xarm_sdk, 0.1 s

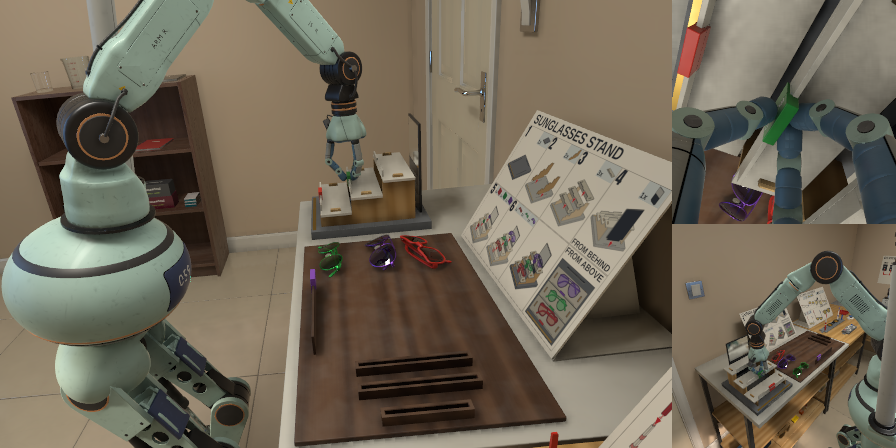R 428 262 111, 0 -3 -100, 100 -4 1, 8, tips 0 -14 146, 7 8 145, -6 8 144. Base. Camera 386 -872 473, 0 92 -40, 100 -3 -9
arm.set_servo_cartesian([428.0, 261.6, 110.5, 179.7, 1.5, 87.8])
arm.set_gripper_position(46)
arm.move_thumb(0.0, -14.0, 145.6)
arm.move_index(7.3, 8.2, 145.0)
arm.move_middle(-6.3, 8.5, 144.0)
base.move(0.0, 0.0, 0.0)

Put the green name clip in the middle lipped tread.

arm.set_servo_cartesian([427.9, 261.7, 108.8, 179.7, 1.5, 87.8])
arm.set_gripper_position(131)
arm.move_thumb(0.0, -22.5, 146.1)
arm.move_index(15.8, 11.2, 145.4)
arm.move_middle(-15.3, 11.0, 145.0)
base.move(0.2, 0.0, 0.0)
